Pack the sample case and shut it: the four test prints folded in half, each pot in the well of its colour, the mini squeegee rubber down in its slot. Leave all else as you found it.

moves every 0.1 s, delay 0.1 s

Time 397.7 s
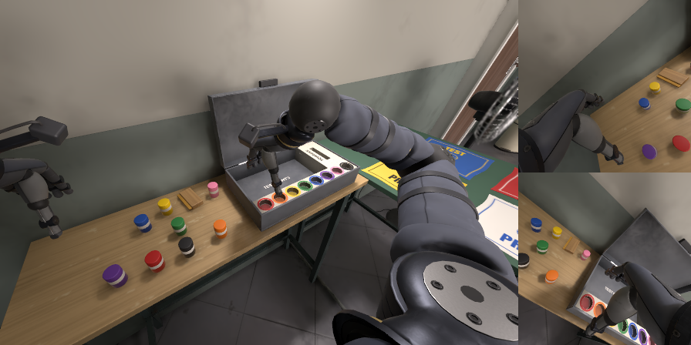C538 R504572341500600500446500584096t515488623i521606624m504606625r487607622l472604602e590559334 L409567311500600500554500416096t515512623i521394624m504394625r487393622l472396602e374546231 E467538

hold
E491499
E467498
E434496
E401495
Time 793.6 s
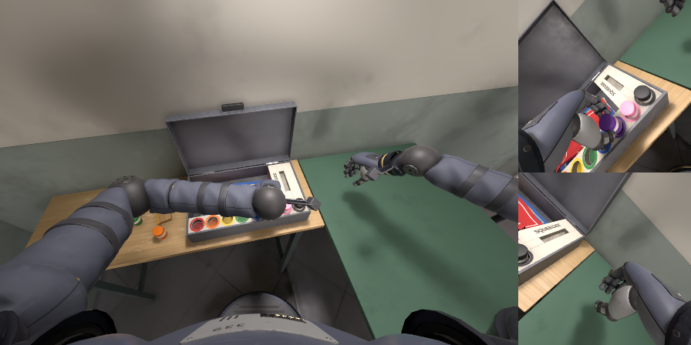C552 R581631348500600500464500593020t515529624i521565625m504564625r487565621l472566609e635565261 L512638327500600500493500400027t515476625i524433625m507434626r490457556l478458551e429593307 E500552

hold
hold
L499500500
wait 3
L499501500
L499501501
L499502501
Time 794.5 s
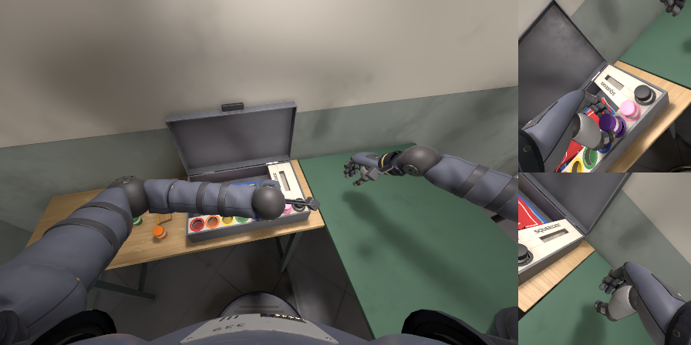C552 R581631348500600500464500593020t515529624i521565625m504564625r487565621l472566609e636565261 L512638327500600500493500400027t515476625i524433625m507434626r490457556l478458551e429593307 E500552

L499503500
L499505500
L499506500
L499507500
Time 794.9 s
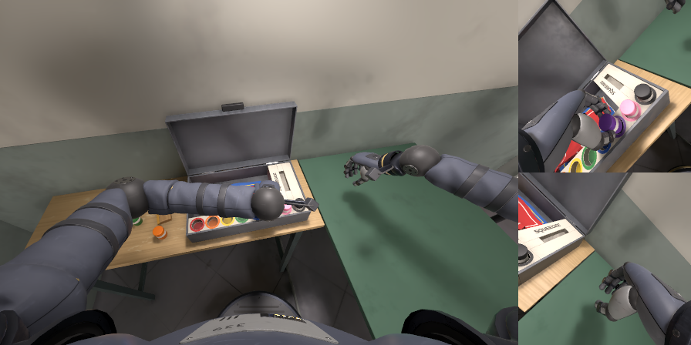C552 R581631348500600500464500593020t515529624i521565625m504564625r487565621l472566609e636565261 L512640327500600500493500400027t515476625i524433625m507434626r490457556l478458551e429593306 E500552

L500508500t502487497i499505499m499507497
L500507500
L500506500
L500505500
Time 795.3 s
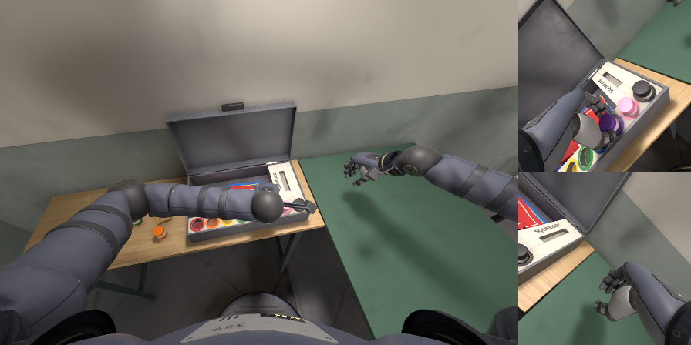C552 R581631348500600500464500593020t515529624i521565625m504564625r487565621l472566609e636565261 L512643327500600500493500400027t517476625i524432625m506435626r490457556l478458551e429595305 E500552

L500504500
hold
hold
Lt499488497
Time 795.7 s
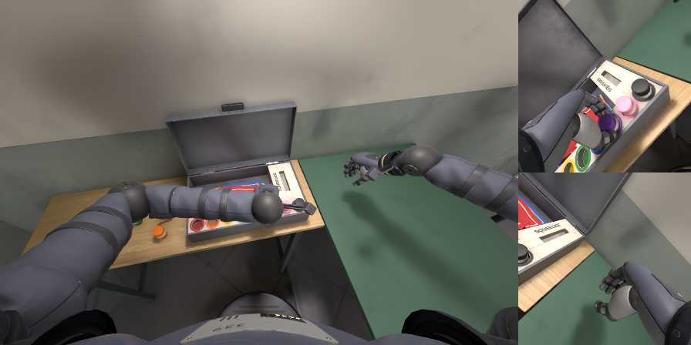C552 R581631348500600500464500593020t515529624i521565625m504564625r487565621l472566609e636565261 L512645327500600500493500400027t517476625i524432625m506435625r490457556l478458551e429595305 E500552

hold
Lt499491498i500504499m500505498
Lt500497500i500501500m500502500
Lt501501500i500499500m500499500
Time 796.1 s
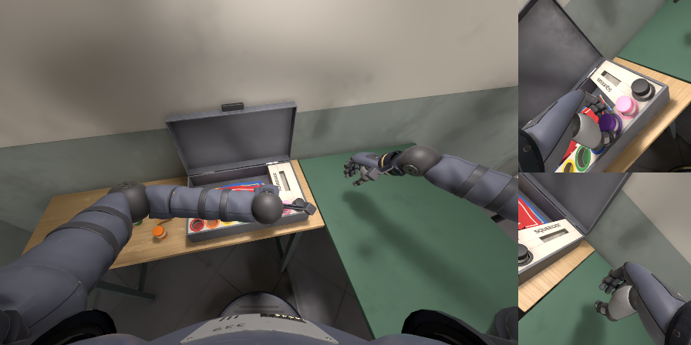C552 R581631348500600500464500593020t515529624i521565625m504564625r487565621l472566609e636565261 L512645327500600500493500400027t516476625i524432625m506435626r490457556l478458551e429595305 E500552

Lt501502500i500497500m500498500
Lt501503500i500496500m500497500
Lt500504500i500496500m500496500
Lt499508500i500491500m500488500r500502504l500501504
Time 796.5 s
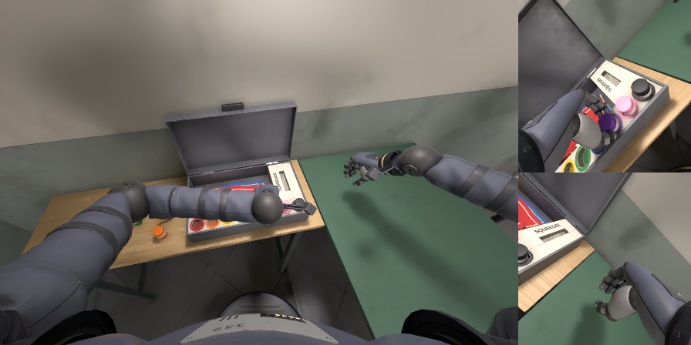C552 R581631348500600500464500593020t515529624i521565625m504564625r487565621l472566609e636565261 L512645327500600500493500400032t517478625i524430625m506433626r490457556l478458551e429595305 E500552

Lr500501504l500501503
Lr500502507l501502506
Lt499501500l500501503
Lr500500504
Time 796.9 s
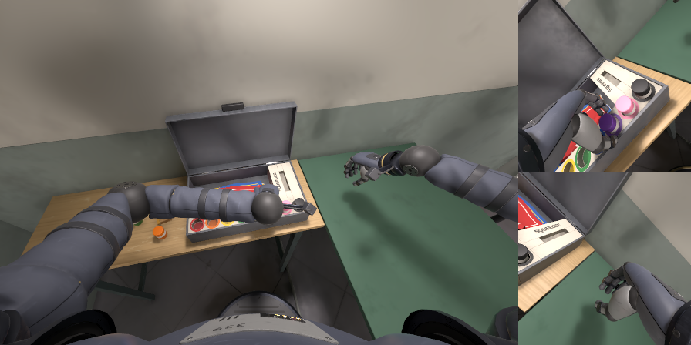C552 R581631348500600500464500593020t515529624i521565625m504564625r487565621l472566609e636565261 L512645327500600500493500400050t516486625i524421625m506421626r490459561l478460555e429595305 E500552

Lr500500502l500500502
Lr500500502
hold
Lr500500502l501500502
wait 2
L499496499t500502499i500498500m500498499
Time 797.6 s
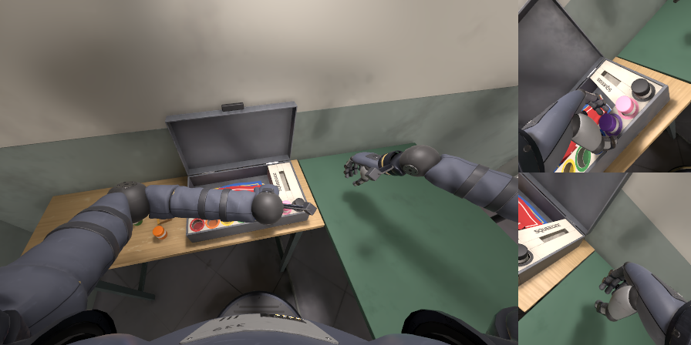C552 R581631348500600500464500593020t515529624i521565625m504564625r487565621l472566609e636565261 L512645327500600500493500400050t515486625i524421625m506421626r490459566l479461559e429595305 E500552

L499490499
L498484500t500502500m500498500e498491505
L496481500
L486483500
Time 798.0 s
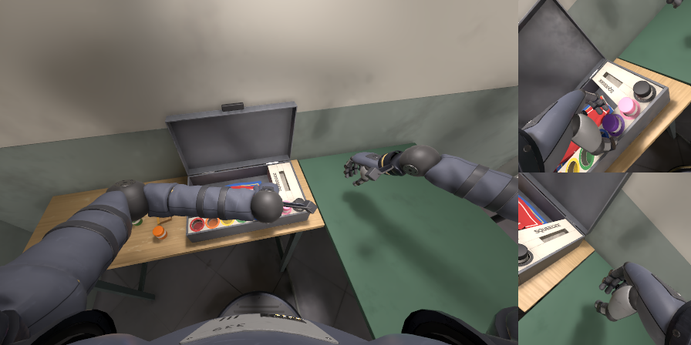C552 R581631348500600500464500593020t515529624i521565625m504564625r487565621l472566609e635565261 L511640327500600500493500400054t515488624i524419625m506419625r490459566l479461559e428593306 E500552

L475488500
L468493501500499500500
L466496501500498500500e469492492
L466497501500496500500e469492491
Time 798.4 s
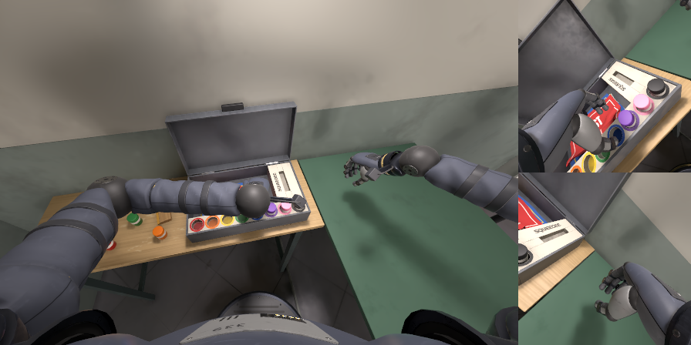C552 R581631348500600500464500593020t515529624i521565625m504564625r487565621l472566609e635565261 L502635327500600500494500400054t515488625i524419625m506418626r490459566l479461559e419591305 E500552

L466498501500495500500e470493489
L465499501500495500500e470494486
L464499501500495500500e469492485
L462499501500495500500
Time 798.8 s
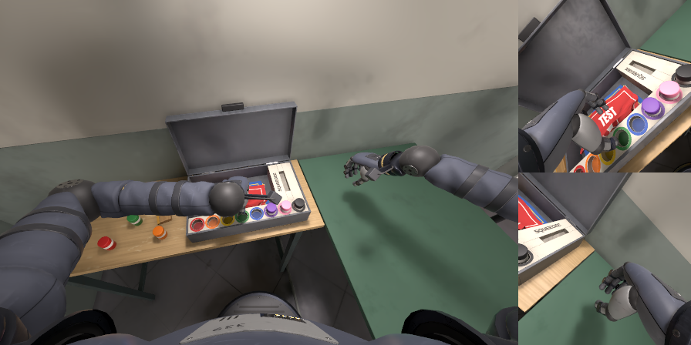C552 R581631348500600500464500593020t515529624i521565625m504564625r487565621l472566609e635565261 L487634328500600500500500400054t515488625i524419625m506418626r490459566l479461559e406587300 E500552

L461499501500495500500
L461499501499495500500
L461500501500496500500
L460500500500496501500e470485475
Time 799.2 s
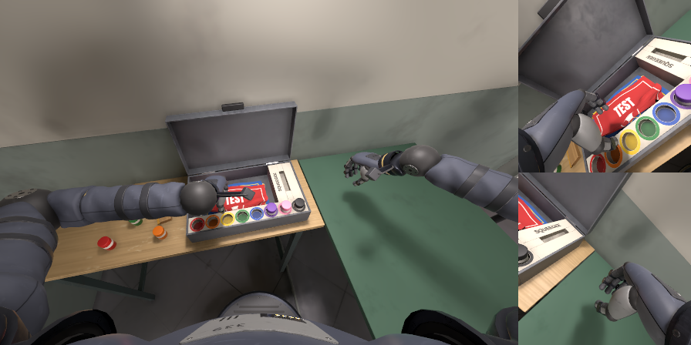C552 R581631348500600500464500593020t515529624i521565625m504564625r487565621l472566609e636565261 L469634329500600500508500400054t515488625i524419625m506418626r490459566l479461559e388582288 E500552

L459500500500496501500e471482474
L458499501500496500500e472480472
L458500501500495500500
L457500501500495500500
